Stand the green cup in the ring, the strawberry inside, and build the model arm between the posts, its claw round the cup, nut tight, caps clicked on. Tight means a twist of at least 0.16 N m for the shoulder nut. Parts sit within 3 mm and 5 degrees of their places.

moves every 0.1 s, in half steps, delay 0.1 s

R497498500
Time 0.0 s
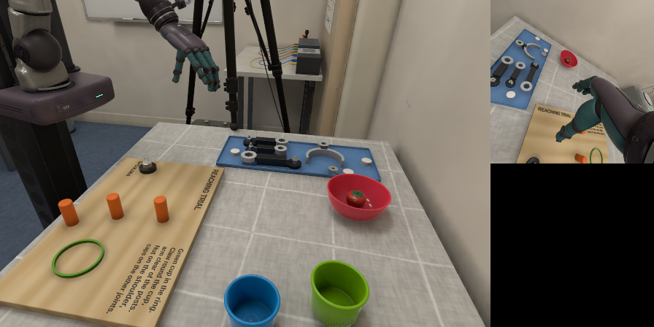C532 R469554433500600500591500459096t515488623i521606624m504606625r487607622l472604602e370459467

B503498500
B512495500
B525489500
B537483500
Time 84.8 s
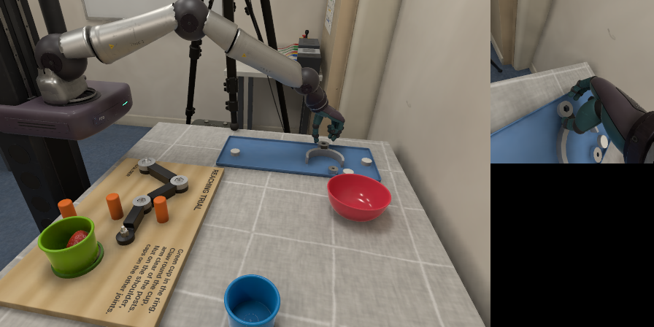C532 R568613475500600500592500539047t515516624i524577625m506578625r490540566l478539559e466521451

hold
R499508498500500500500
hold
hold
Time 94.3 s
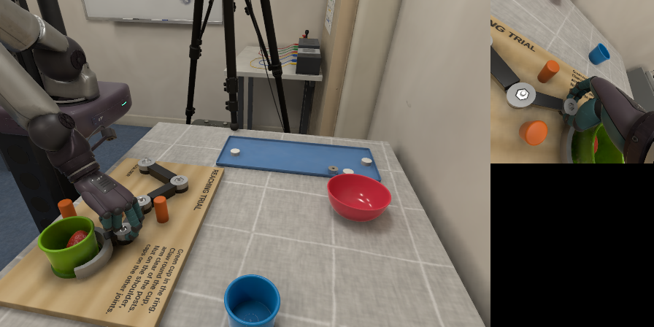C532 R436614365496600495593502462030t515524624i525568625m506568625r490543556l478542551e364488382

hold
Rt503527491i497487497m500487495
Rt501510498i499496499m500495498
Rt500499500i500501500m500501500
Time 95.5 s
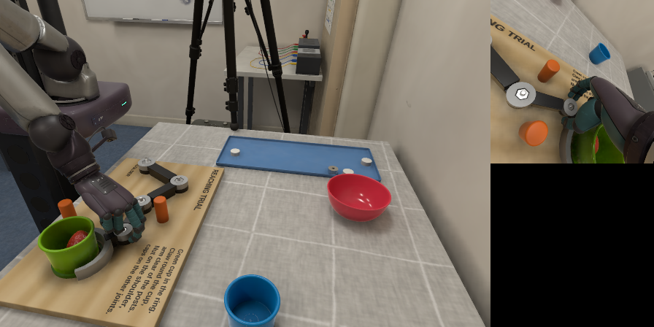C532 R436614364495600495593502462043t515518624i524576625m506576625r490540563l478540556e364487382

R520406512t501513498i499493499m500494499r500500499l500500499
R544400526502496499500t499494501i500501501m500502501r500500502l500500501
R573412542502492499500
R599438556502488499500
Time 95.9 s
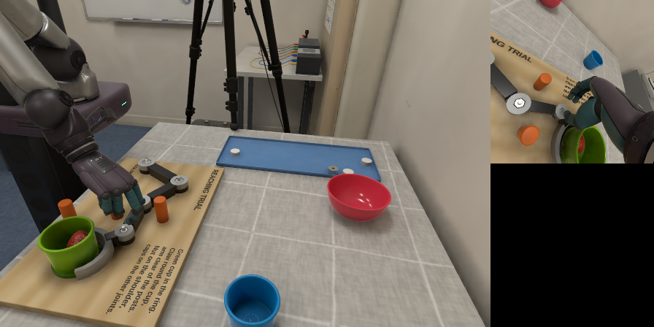C532 R439601366496600495593502463026t516529623i523570625m506570624r490540565l478539558e368476393

R617464564502486499500
R623482567502486499500
R626494568502484499500
R626498568501484497500
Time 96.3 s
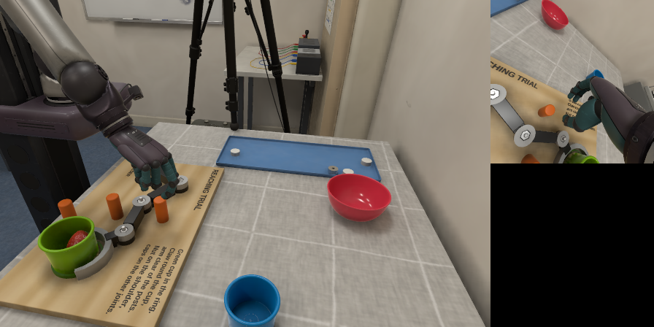C532 R457593375496600496595502469037t515521624i523573626m506573625r490540566l478539559e383469401

R624498569501484497500
R625498571501484497500
R625498571502484499500
R627500570502484499500
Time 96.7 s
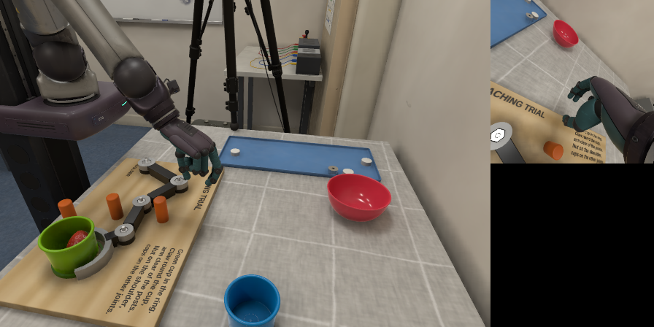C532 R477593387497600496598502478038t515521624i523573626m506573625r490540566l478539559e400469405

R627498570502484499500
R625498571501484497500
R624498569501484497500
R624498569501484497500
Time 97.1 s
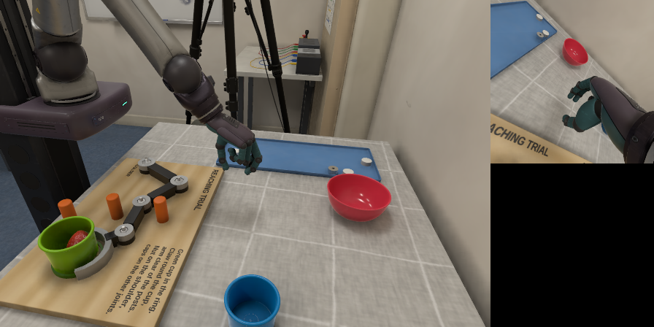C532 R499593398498600497599502487038t515521624i523573626m506573625r490540566l478539559e418472413

R624498569502484499500
R624498569502484499500
R624498569502484499500
R624498569501484497500
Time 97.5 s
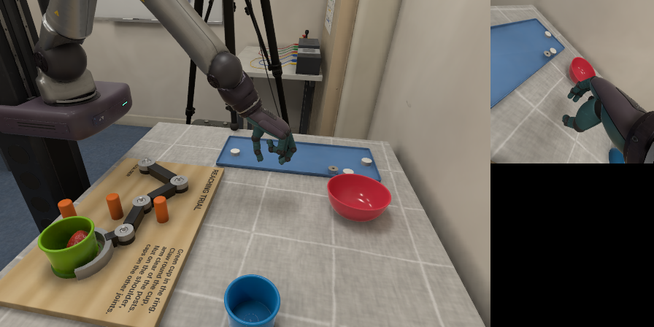C532 R522593411498600498600502498038t515521624i523573626m506573625r490540566l478539559e436479423

R624498569501484497500
R624500569501484497500e576566552
R623500567501484497500
R623500567502484499500
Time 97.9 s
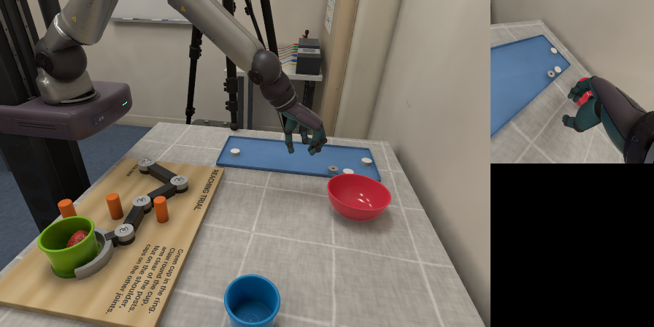C532 R540593421499600499600501506038t515521624i523573626m506573625r490540566l478539559e445486430

R623500567502484499500
R622512566502484499500
R617528564501486497500
R597550552501488497500
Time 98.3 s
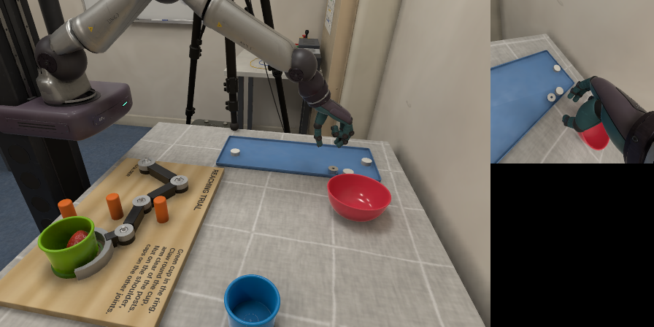C532 R564594433499600500599501516038t515521624i523573626m506573625r490540566l478539559e460507438

R569568540501492497500
R539578522501494497500
R519574510
R505556502
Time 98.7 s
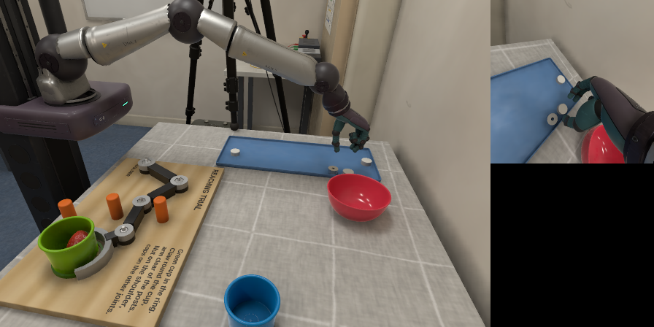C532 R575603440499600500598501521038t515521624i523573626m506573625r490540566l478539559e466522440

R499532498
hold
R497502499
hold
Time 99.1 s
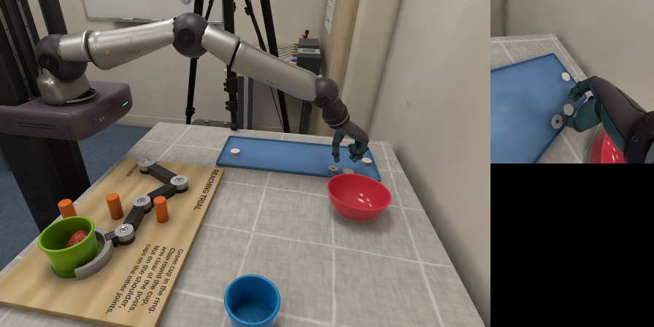C532 R576611440500600500598500522038t515521624i523573626m506573625r490540566l478539559e467528439

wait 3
R496496497
R495496496
hold
hold
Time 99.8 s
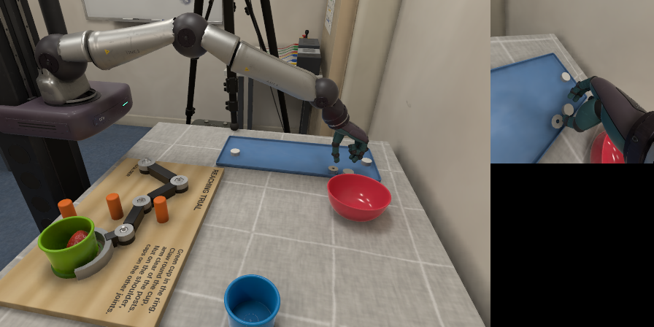C532 R576611440500600500598500521038t515521624i523573626m506573625r490540566l478539559e467528439

hold
R496508500
R496518502
R496524502
R496524502
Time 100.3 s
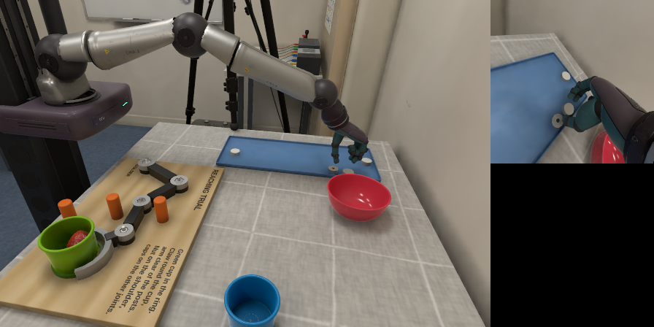C532 R575612440500600500598500521038t515521624i523573626m506573625r490540566l478539559e467528439

R496522502
R496520502
R497512504
R497506506
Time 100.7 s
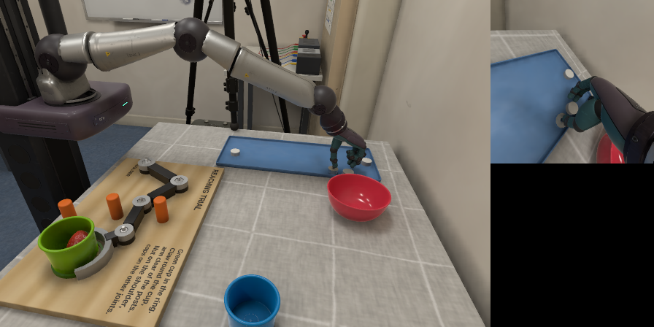C532 R575616440500600500598500521038t515521624i523573626m506573625r490540566l478539559e467531439

R492504515
R490504524
R489502531t502499500
R490500528t503499501
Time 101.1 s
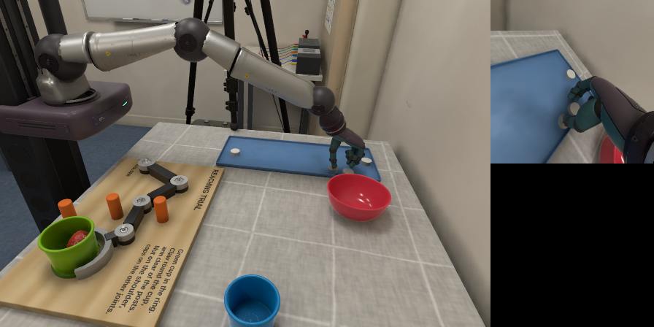C532 R575617442500600500598500522038t513521624i523573626m506573625r490540566l478539559e467530440

R493494520
R491486509t503499501
R482482501t503500500
R471478493t501500500
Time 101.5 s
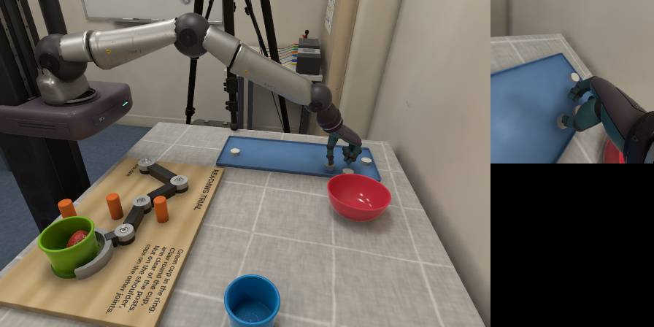C532 R574616446500600500598500521039t515520625i523573626m506573625r490540566l478539559e467528442

R459484488t499500500
R457492487
R467498490
R481498494
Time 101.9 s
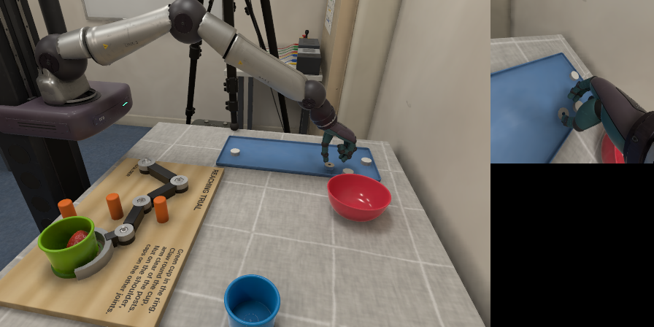C532 R569614445500600500598500521039t516520625i523573626m506573625r490540566l478539559e465519441

R492498498
hold
hold
hold
R497512499
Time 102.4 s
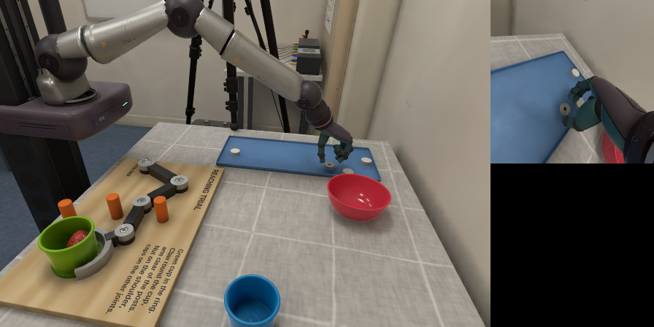C532 R567614444500600500598500521039t515520625i523573626m506573625r490540566l478539559e464517440

R497526499
R497536499
R497534499
R496522497
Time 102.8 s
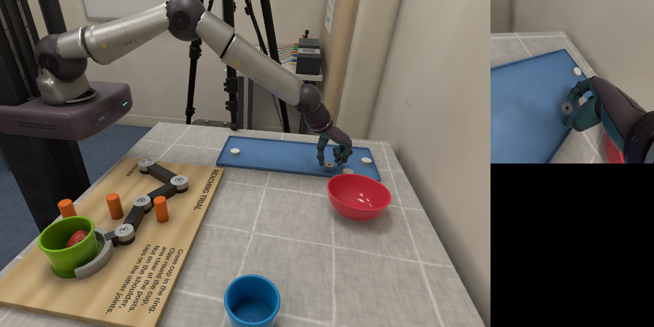C532 R567617444500600500598500521039t515520625i523573626m506573625r490540566l478539559e465519439

hold
hold
hold
hold
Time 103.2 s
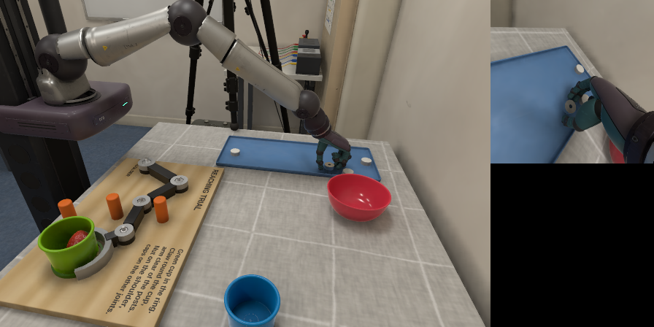C532 R567620444500600500598500521039t515520625i523573626m506573625r490540566l478539559e465521439

Rt500507500i500495500m500495500
hold
Rt500506500i500494500m500495500
Rt500506500i500494500m500495500
Rt500506500i500494500m500495500
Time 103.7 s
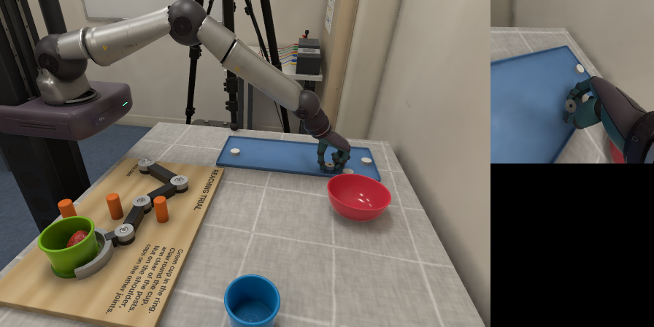C532 R566620444500600500598500521027t515526625i523568626m506568625r490540566l478539559e465521439

Rt500501499i500500499m500495500
Rt500508498i500496499m500498499r500500499
Rt501515496i499493498m500496498r500500497l500500498
Rt501515496l501500497
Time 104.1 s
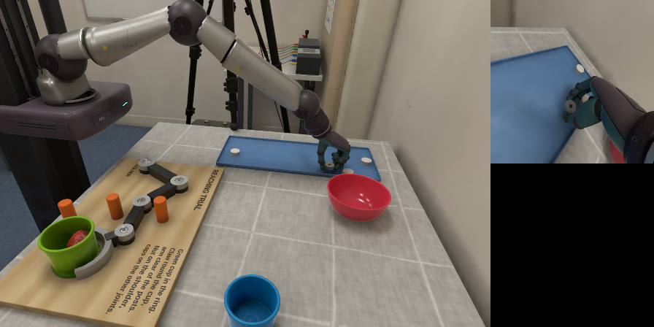C532 R566620444500600500598500521024t515527625i524566626m506566626r490541566l478539559e465521439

Ri499493498m500495498r500500497
Ri499492498r500500497l501501498
Rm499494498r500500497l501501498
R497488499r500500497l500500498
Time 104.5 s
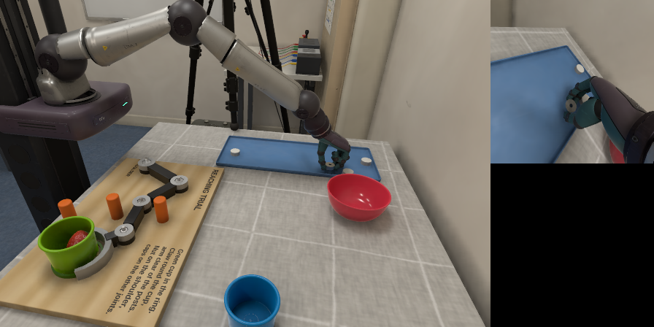C532 R566620444500600500598500521023t515529624i524566626m507566625r490540562l479540556e465521439

R498470501t502514496m500494497r500500497l500500498
R498444501i498491497l500500498
R500420500r500501497l500501498
R499402498t503515496l500501498
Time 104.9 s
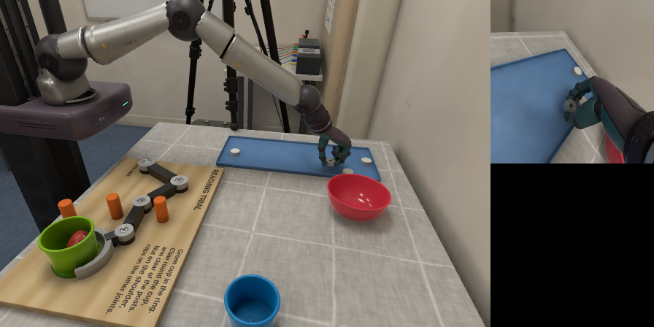C532 R567613444500600500598500521022t515528624i524566625m506565625r490541558l478540553e464516439

R497396499
R497400499r500501499l500501499e482450517
R497408499t502516495
R497430499t502517495i499491498m500494498r500501499
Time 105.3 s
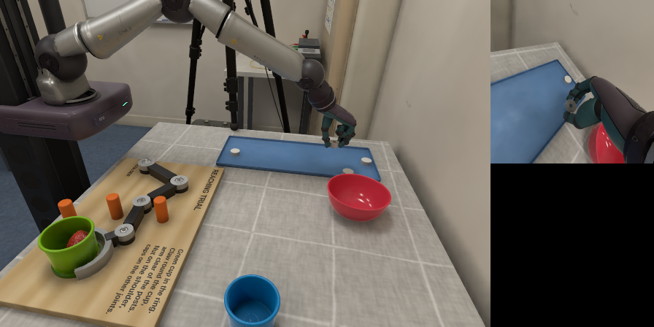C532 R567599444500600500598500521022t516528625i524566625m506565624r490542557l478542551e461509441

Ri499490498r500501499
hold
R497494499t502517495i498489497
Rm499493498
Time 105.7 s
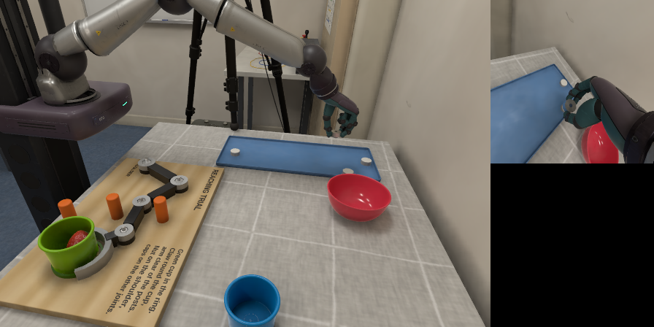C532 R567592444500600500598500521022t516529624i525566626m507565625r490543556l478542551e459505442

hold
B499500500
B492501500
B479503500
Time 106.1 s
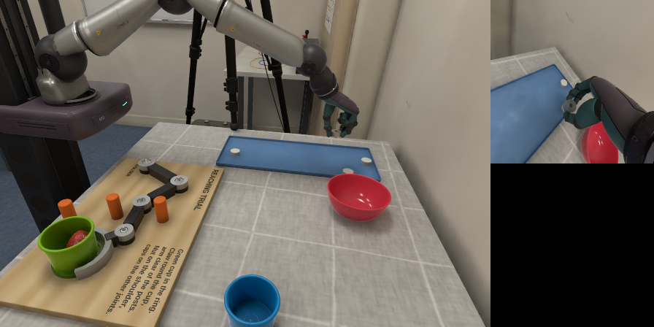C532 R566592444500600500598500521022t515529624i524566626m506565625r490543556l478542551e459505442

B464506500
B451508500
R496496500 B443509501
B440509501
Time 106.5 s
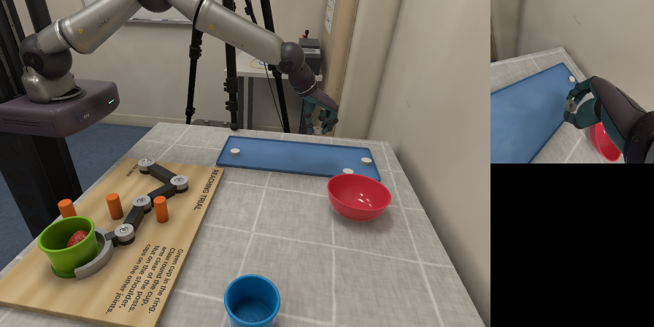C532 R551592450500600500598500521022t515529624i524566626m506565625r490543556l478542551e446504447

B441508500
B447507500
B457506500
B471505500
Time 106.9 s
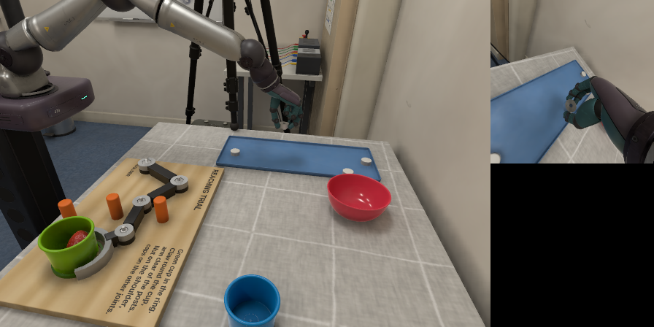C532 R528592457500600500598500522022t515529624i524566626m506565625r490543556l478542551e423505454

B486502500
hold
hold
hold
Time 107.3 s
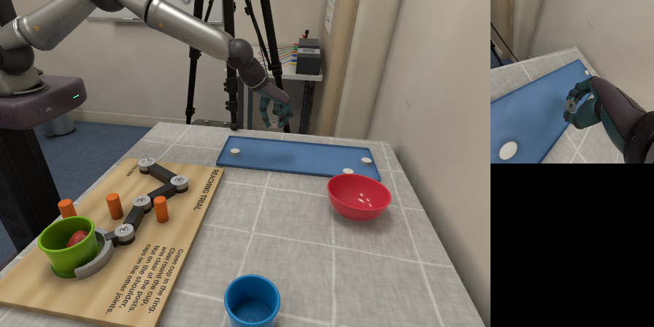C532 R523592459500600500598500522022t515529624i524566626m506565625r490543556l478542551e416505457

hold
hold
hold
hold
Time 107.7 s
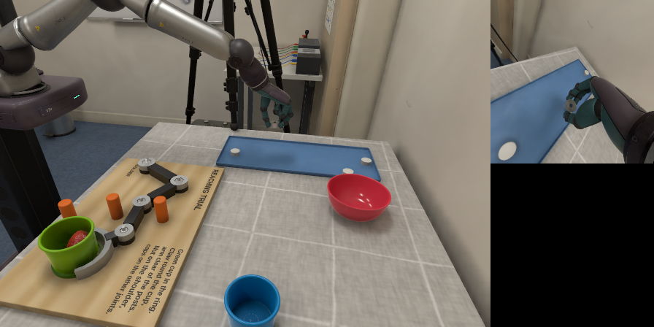C532 R523592459500600500598500522022t515529624i524566626m506565625r490543556l478542551e416505457

R476498493500498500500
R448498485500496500500
R411496475500486500500
R387496468500476500500
R370498466500466500500
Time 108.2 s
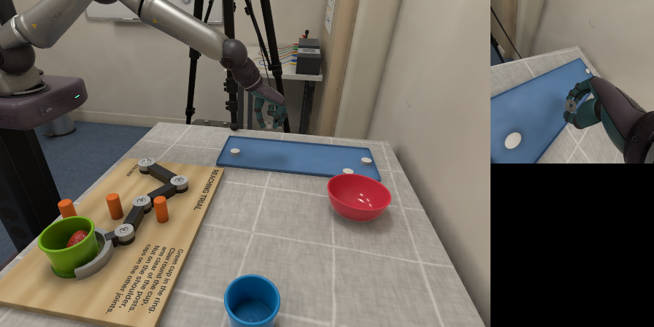C532 R517592457500600500597500524022t515529624i524566626m506565625r490543556l478542551e412499454

R363498465500460500500
R359498467500458500500
R358498465503456501500
R358498465503456501500
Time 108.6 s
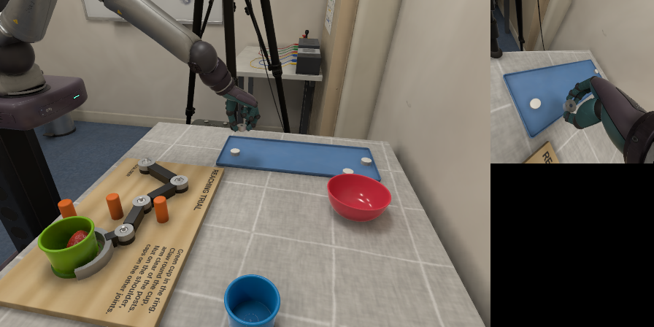C532 R495592451500600499590500543022t515529624i524566626m506565625r490543556l478542551e400488438

R357498464503456501500i498488496m501494497
R358498465501458502500
R357498464501458502500e418474442
R357498464501458502500
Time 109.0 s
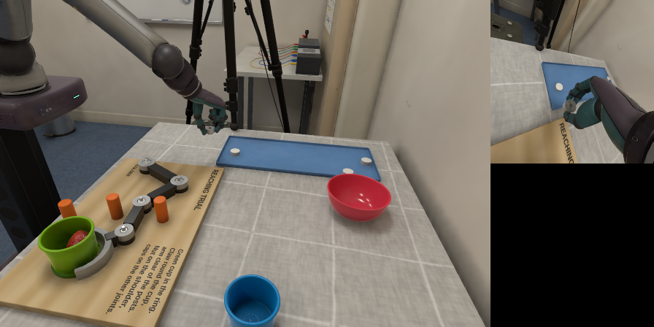C532 R472592446501600500577500564022t515529624i524566625m506565624r490543556l478542551e386482422

R357498464501456502500
R360502464501456502500
R363506465501458502500
R376514469501464502500
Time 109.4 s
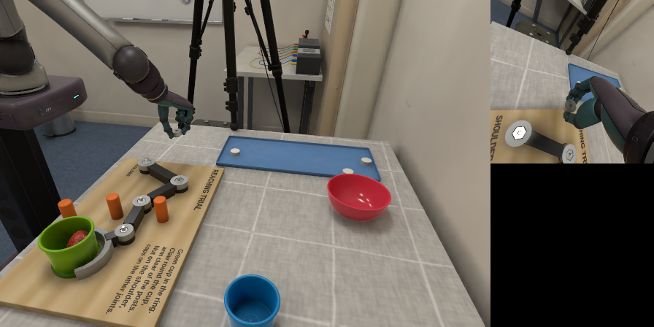C532 R449592440500600500560500580022t515528624i524566625m507565624r490543556l478542551e373478415

R394522473501472502500
R423536480501480502500
R453544489
R477536495
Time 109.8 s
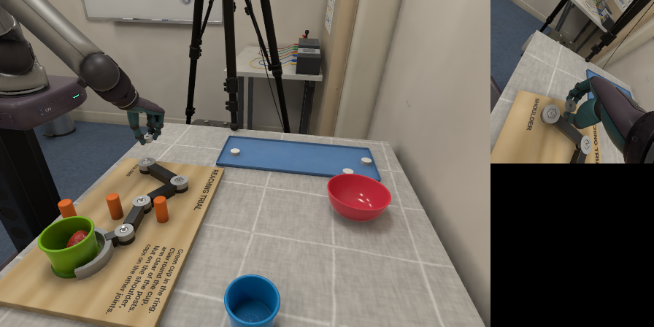C532 R431595435500600500545500590022t515528624i524566625m507565624r490543556l478542551e364478410

R490520499500498500500
hold
hold
hold
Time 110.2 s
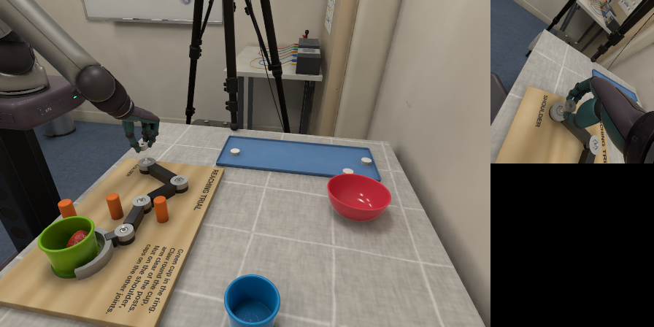C532 R428600434500600500542500591022t515528624i524566625m507565624r490543556l478542551e364480407

hold
hold
R500498500
hold
R501500502
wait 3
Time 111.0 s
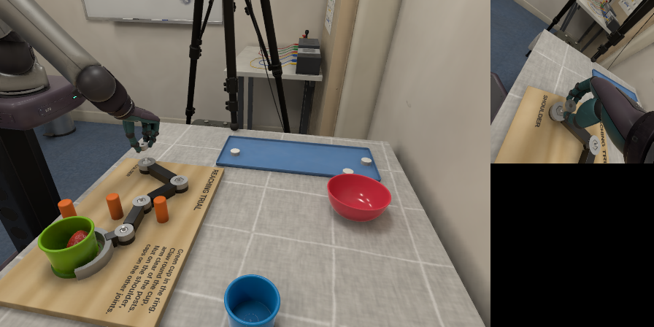C532 R429600435500600500542500591022t515528624i524566625m507565624r490543556l478542551e364480407

R501510497501500506500
R503522496501500511500
R504530495502500512500
R504528498
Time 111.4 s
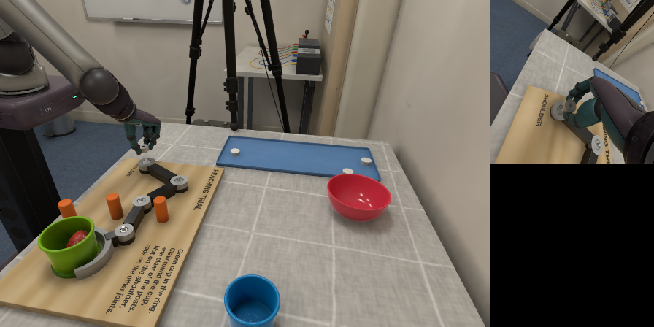C532 R429602434496600500542501591022t515528624i524566625m507565624r490543556l478542551e366481407

Rt503518495m500495499
R498508501
hold
hold
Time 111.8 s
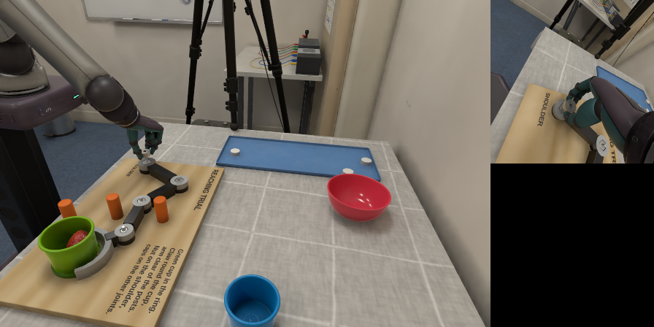C532 R429605434494600501542502591022t515529624i524566625m507565625r490543556l478542551e370484406

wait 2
R497500499500500496500
R497500499499500494500
R497504499
R498506501500500496500
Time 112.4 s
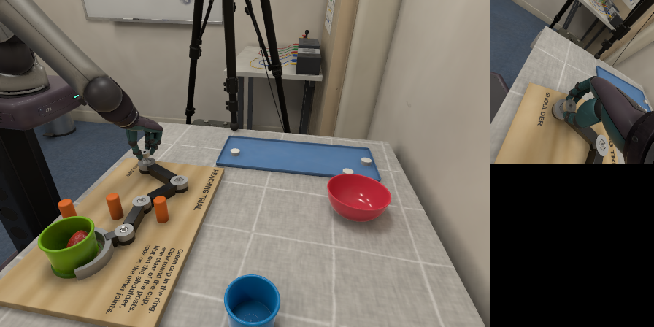C532 R429606434496600501542501591022t516529624i524566625m507565625r490543556l478542551e369484405

R498508501
R498508501
R498508501
R498510501
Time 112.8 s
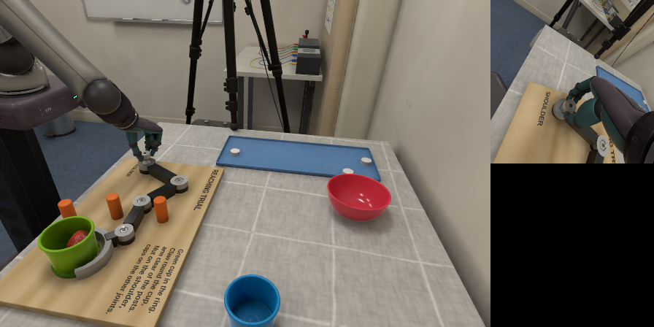C532 R429607434497600501542500591022t516529624i524566625m507565625r490543556l478542551e369486404

R498510501
R497508499
R497506499
hold
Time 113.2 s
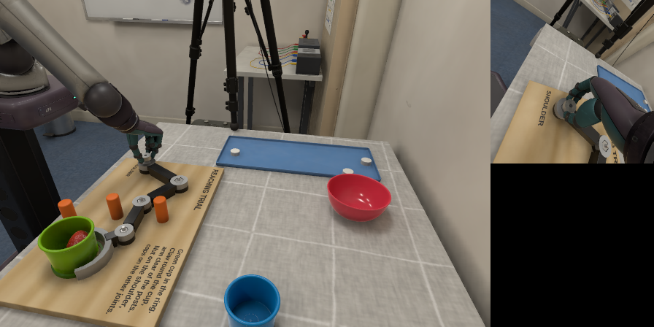C532 R429609434497600501542500591022t515529624i524566625m507565625r490543556l478542551e369487403

Rt504517495i497488496m500493497
R498498501
hold
hold
hold
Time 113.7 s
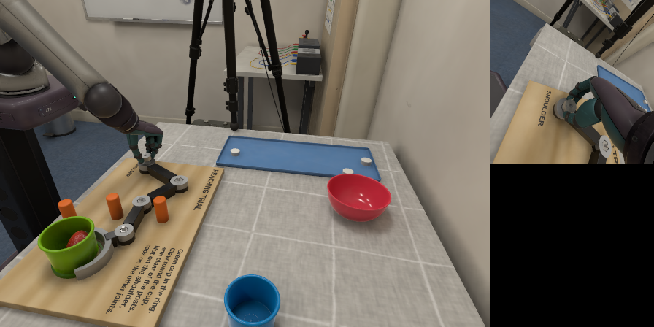C532 R429609434497600501542500591022t516529624i523566625m507565625r490543556l478542551e369487403

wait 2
R497500499499526498500
R497500499497552495500
R497500499497572495500
R497500499498580496500t502517495m499494499
